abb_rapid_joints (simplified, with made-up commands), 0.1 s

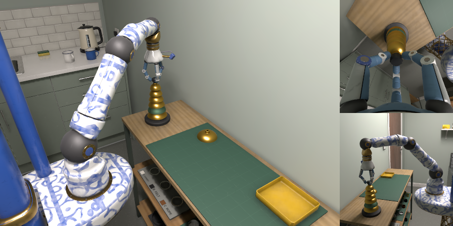R joints -16 38 29 59 -17 87 -154, 530 286 240, 0 0 -100, -97 -26 0, 29, tips 0 -23 146, 19 11 146, -19 11 146. Torso joints 517. Base. Camera -52 -680 706, 49 71 -51, 81 -58 -3
MoveAbsJ [-16.4,37.8,29.0,58.9,-17.3,87.2,-154.1], v10, fine, tool0;
g_MoveTo 29.2;
Set_thumb [0.0,-23.0,146.4];
Set_index [19.5,11.3,145.6];
Set_middle [-19.4,10.9,146.4];
Set_torso [516.8];
Set_base [0.0,0.0,0.0];

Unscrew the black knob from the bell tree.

MoveAbsJ [-16.9,37.5,27.8,59.0,-16.5,87.0,-154.2], v50, fine, tool0;
g_MoveTo 34.7;
Set_thumb [0.0,-26.0,146.4];
Set_index [22.2,12.5,145.8];
Set_middle [-22.4,12.9,145.4];
Set_base [0.2,0.1,0.0];
